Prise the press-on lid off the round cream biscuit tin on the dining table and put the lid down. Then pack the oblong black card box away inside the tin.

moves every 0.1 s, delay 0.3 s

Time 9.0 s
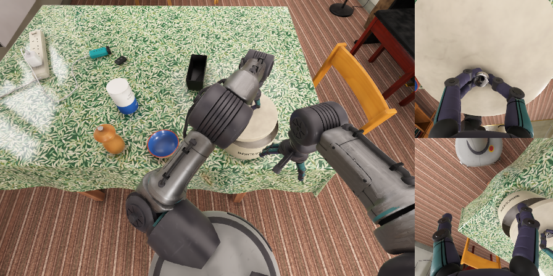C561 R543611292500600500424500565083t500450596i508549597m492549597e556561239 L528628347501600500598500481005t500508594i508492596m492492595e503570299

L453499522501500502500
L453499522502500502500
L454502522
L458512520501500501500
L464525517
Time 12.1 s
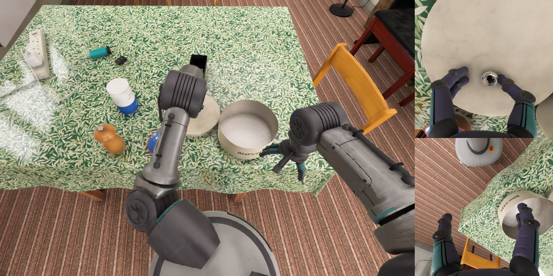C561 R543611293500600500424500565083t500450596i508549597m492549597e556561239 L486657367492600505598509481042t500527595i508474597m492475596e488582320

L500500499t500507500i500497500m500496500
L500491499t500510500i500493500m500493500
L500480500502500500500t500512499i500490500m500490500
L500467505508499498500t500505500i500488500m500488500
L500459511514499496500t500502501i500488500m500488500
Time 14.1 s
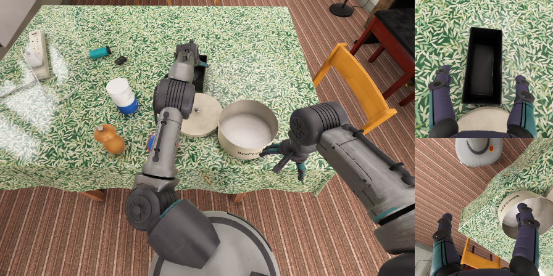C561 R543611292500600500424500565083t500450596i508549597m492549597e556561239 L490639408508578562599500488083t500550596i508451597m492451597e482594327

L501517499
L501523499
L500524500t500498500i500502500m500502500
L500522500t500495500i500505500m500505500
L500518500
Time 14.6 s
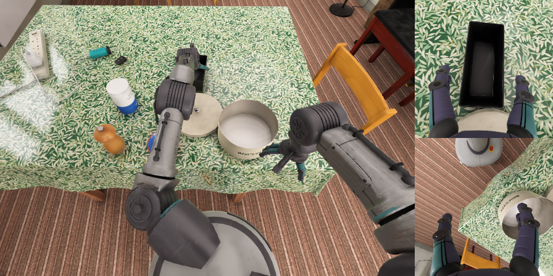C561 R543611292500600500424500565083t500450596i508549597m492549597e556561239 L490645408508578562599500488083t500550596i508451597m492451597e482597328

L500510499t500496500i500504500m500504500
Lt500497500i500504500m500504500
L500500500t500497500i500504500m500504500
Lt500497500i500504500m500504500
Li500504500m500504500
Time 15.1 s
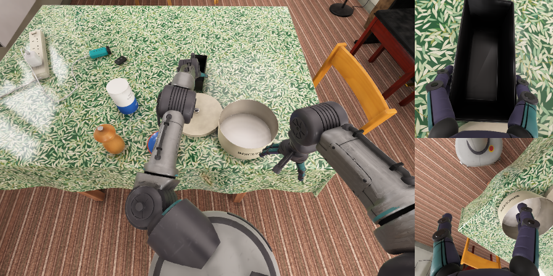C561 R543611292500600500424500565083t500450596i508549597m492549597e556561239 L490653408508578562599500488076t500544597i508457597m492457597e482601329

Lt500502500i500504500m500499500
hold
Lt500497500i500501500m500502500
Lt500490501i500503500m500507500
Lt500485501i500507501m500511501
Lt500488501i500509501
Lt500489501i500512501m500510501
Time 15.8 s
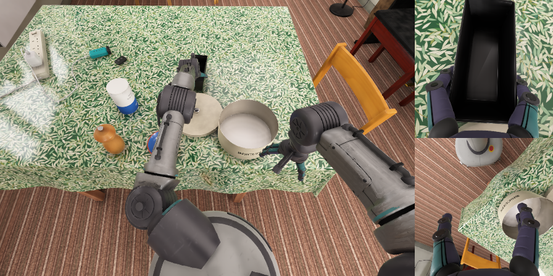C561 R543611292500600500424500565083t500450596i508549597m492549597e556561239 L490653408508578562599500488070t500543596i508461597m492460597e482602329

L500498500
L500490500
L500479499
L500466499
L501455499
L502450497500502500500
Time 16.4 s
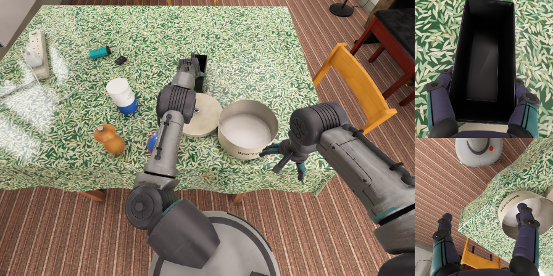C561 R543611292500600500424500565083t500450596i508549597m492549597e556561239 L490651408508578562599500488065t500539597i508462597m492462597e482599328

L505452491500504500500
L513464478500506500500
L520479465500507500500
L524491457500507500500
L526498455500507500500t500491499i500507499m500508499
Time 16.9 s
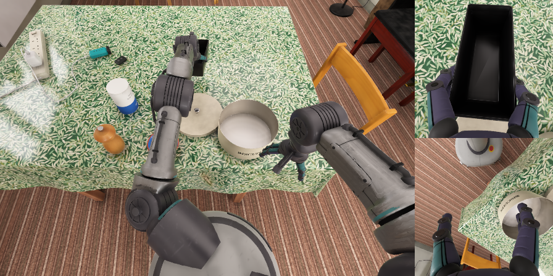C561 R543611292500600500424500565083t500450596i508549597m492549597e556561239 L492628405510578562599500484066t500539597i508462597m492463597e482583322

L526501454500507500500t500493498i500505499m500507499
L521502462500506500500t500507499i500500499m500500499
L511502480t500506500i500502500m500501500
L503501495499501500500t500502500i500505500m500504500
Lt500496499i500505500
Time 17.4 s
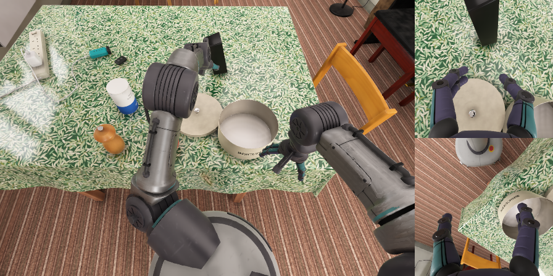C561 R543611293500600500424500565083t500450596i508549597m492549597e556561239 L504624383518577561596500471038t500525596i508475597m492475597e486566307

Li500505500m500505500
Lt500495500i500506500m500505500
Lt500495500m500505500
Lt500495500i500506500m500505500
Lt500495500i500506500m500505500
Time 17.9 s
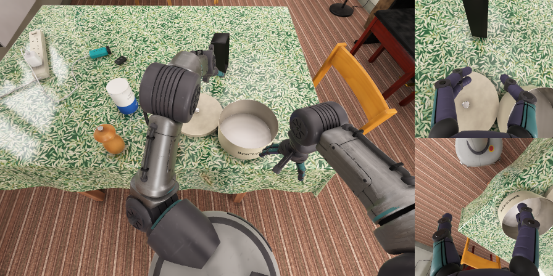C561 R543611292500600500424500565083t500450596i508549597m492549597e556561239 L506624380519578560595500469036t500527596i508480597m492479597e486566306

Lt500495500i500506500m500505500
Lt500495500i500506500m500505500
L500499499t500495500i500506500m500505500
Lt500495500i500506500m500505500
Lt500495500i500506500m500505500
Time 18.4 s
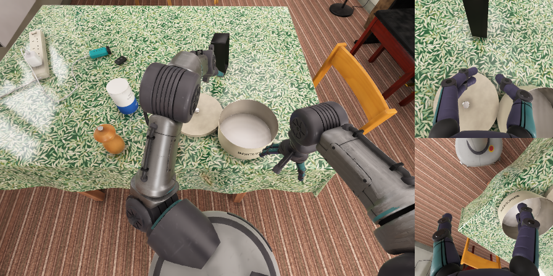C561 R543611292500600500424500565083t500450596i508549597m492549597e556561239 L506624380519578560595500469021t500520596i508488597m492486597e486566306

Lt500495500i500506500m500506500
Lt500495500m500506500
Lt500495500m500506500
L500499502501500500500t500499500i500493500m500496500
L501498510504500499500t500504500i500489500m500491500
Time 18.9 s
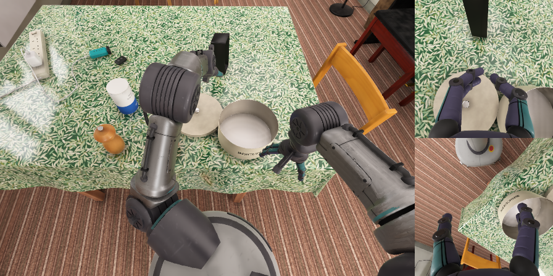C561 R543611292500600500424500565083t500450596i508549597m492549597e556561239 L506624380519578560595500469007t500513596i508496597m492493597e486565306

L502496518507500498500t500508500i500486500m500487500
L502494526510499497500t500511500i500487500m500487500
L503493531512499496500t500511500i500487500m500487500
L503493534513499496500t500512500i500487500m500487500
L503492534514499496500t500512500i500487500m500487500
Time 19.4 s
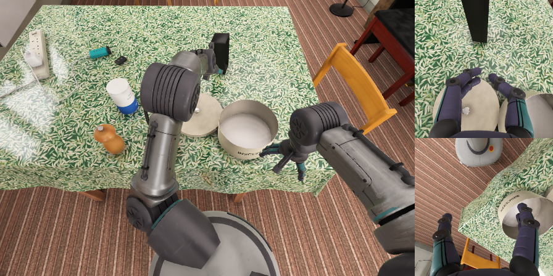C561 R543611292500600500424500565083t500450596i508549597m492549597e556561239 L506623385521573565595500470016t500515596i508487597m492487597e485568309

L503492533514499496500t500512500i500487500m500487500
L503492533513500496500t500512499i500488499m500488499
L504493534513500496500t500512499i500488499m500488499
L503493533513499496500t500512499i500488499m500488499
L502494528511499497500t500509500i500490500m500490500
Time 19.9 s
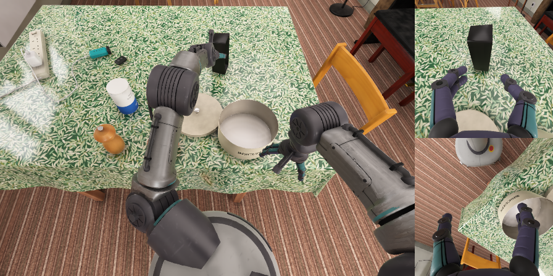C561 R543611292500600500424500565083t500450596i508549597m492549597e556561239 L508619403524553581596500471052t500532596i508469598m492469597e484579319

L502495521509499498500i500494500m500494500
L501496511
hold
L500499500
hold
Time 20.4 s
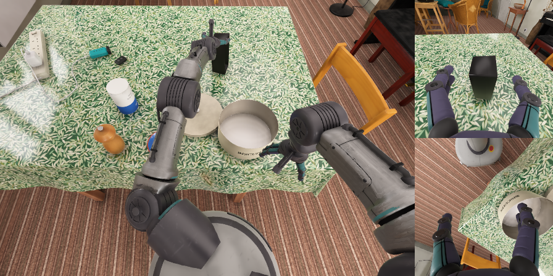C561 R543611292500600500424500565083t500450596i508549597m492549597e556561239 L510616418526536590596500473081t500546596i508454597m492454597e486593326

hold
R500501500 L500500499
R500505500e500506500 L500505499e499505500
R500513500e500514500 L500513500e499514500
R500521499e500520500 L500521500e499521501
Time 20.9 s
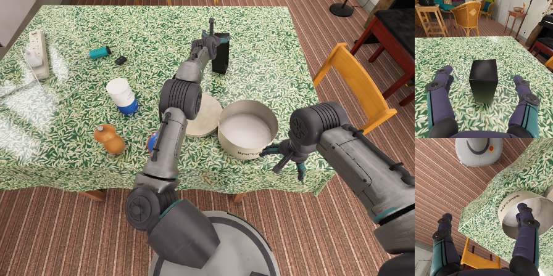C561 R543611293500600500424500565083t500450596i508549597m492549597e556561239 L510616418526535590596500473081t500546596i508454597m492454597e486593326

R500526499e500522500 L500525500e499523501
R500525500e500522501 L500525500e499523500
R500522500e500521501 L500522500e500521500
R500518500e500520500 L500518500e500519499
R500511499e500518499 L500511499e501515499
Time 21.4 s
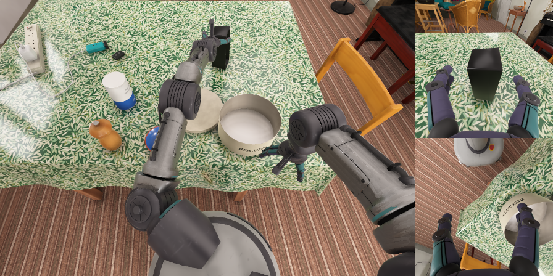C561 R543613292500600500424500565083t500450596i508549597m492549597e556561239 L510617418526536590596500473081t500546596i508454597m492454597e485594326

Le501507499
hold
L500499500
hold
R500500500
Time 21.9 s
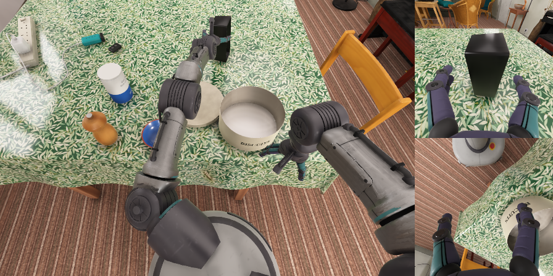C561 R543611292500600500424500565083t500450596i508549597m492549597e557561239 L510615418526535590596500473081t500546596i508454597m492454597e485593326

L502501502502501499500t500498500i500503500m500503500
L503501505505503498500t500494501i500503501m500504501
L502501508507503498500t500498500i500501500m500501500
L502500509509501497500t500499500i500501500m500501500
L503500509510500497500t500495501i500504501m500504501
L502500507510500497500t500501500i500499500m500499500
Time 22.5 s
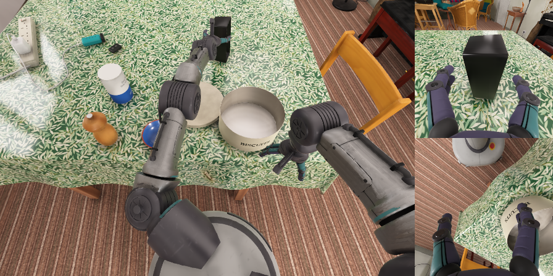C561 R543611292500600500424500565083t500450596i508549597m492549597e556561239 L511616419529531591595500470075t500543596i508456597m492457597e484597328

L501501505509500497500i500500499m500499500
L501500503509500497500i500499499
Re500499500 L501500502509500498500e504518500
L499500501506499498500e505512499
L498501501
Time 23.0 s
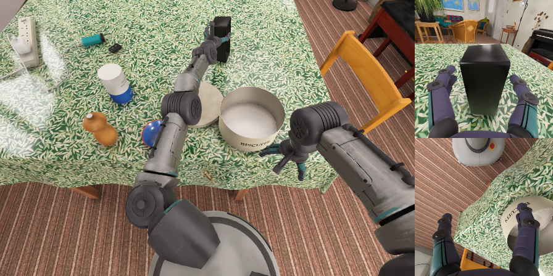C561 R543611292500600500424500565083t500450596i508549597m492549597e557561239 L512616423530513594595500469075t500543596i508457597m492457597e485609329

L499500500
hold
hold
hold
hold
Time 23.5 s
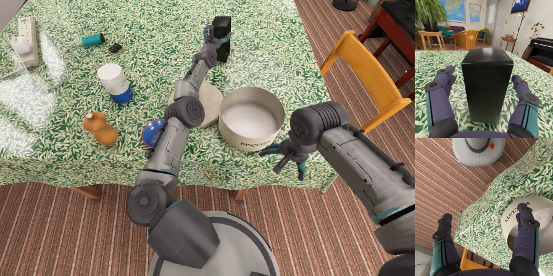C561 R543611292500600500424500565083t500450596i508549597m492549597e556561239 L512616424530506595595500470076t500544596i508457597m492457597e485612329

Lt500498500i500502500m500501500
L501499499t500494500i500506500m500504500
Lt500491500i500509500m500508500e501501500
Lt500491500i500505500m500510500e501501500
Li500505500m500504500e501502500
Lt500501500i500504500m500503500e501502500
Lt500504500i500501500m500500499e501502500
Lt500499501i500504501m500504500e501502500
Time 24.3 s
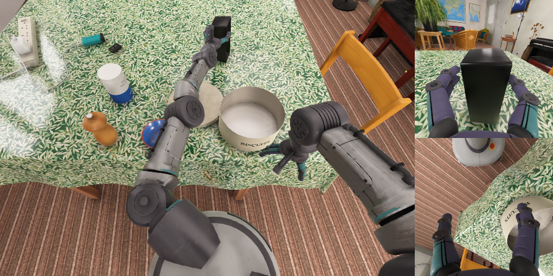C561 R543611292500600500424500565083t500450596i508549597m492549597e556561239 L512616424530506595595499470059t500535596i508464597m492465597e485612329

Lt500496501i500506501m500505500e501502500
Lt500494500i500507500m500505500e501502500
Lt500494500m500505500e501502500
Le501501500
Le501501500
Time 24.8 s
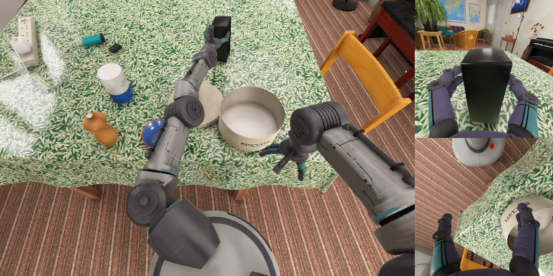C561 R543611292500600500424500565083t500450596i508549597m492549597e556561239 L512616424530506595595499470058t500537597i508467597m492468597e485612329

Le501501500
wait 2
L498502499500503501500
L498500495500507500500
L497498492500510500500
L495498490500510500500
L492498488500512500500
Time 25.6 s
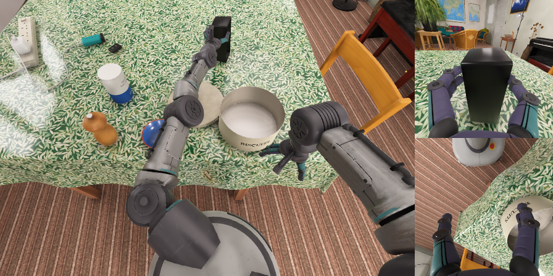C561 R543611292500600500424500565083t500450596i508549597m492549597e556561239 L512616424532506594595500468058t500537596i508467597m492468597e480609330

L489499486500514500500
L486499485500514500500
L484498485501514500500
L484497485501514500500
L484497485501515500500
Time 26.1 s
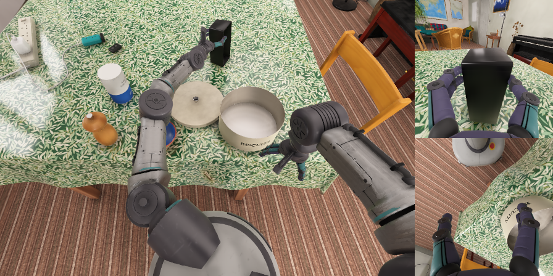C561 R543611292500600500424500565083t500450596i508549597m492549597e556561239 L508616417552507585585500448058t500536596i508467597m492468597e461611330

L485498485500515499500
L486498485500515499500
L486498485500515499500
L486499485500514500500
L488500487500512500500
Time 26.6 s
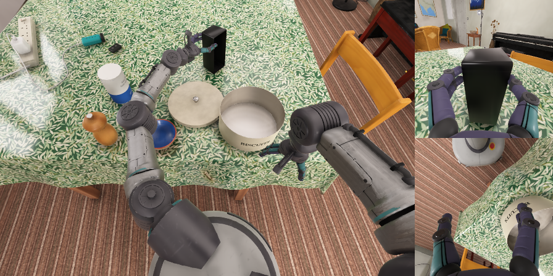C561 R543611292500600500424500565083t500450596i508549597m492549597e556561239 L500615409573506568569500427058t500536596i508467597m492468597e451617327

L490501490500510500500
L492502492500508500500
L495502494500507500500
L497501496
R500500500
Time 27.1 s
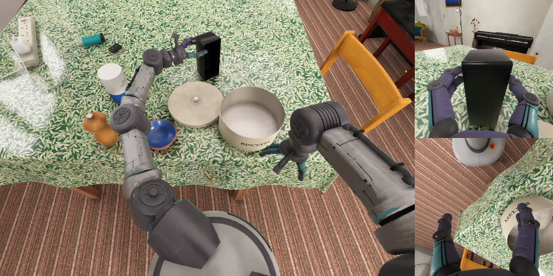C561 R543611292500600500424500565083t500450596i508549597m492549597e556561239 L494615403586506551551500414058t500536596i508467597m492468597e448617326

hold
hold
Lt500495500i500504500m500503500
Lt500498500i500501500m500501500
Lt500501500i500499500m500499500
L500499500
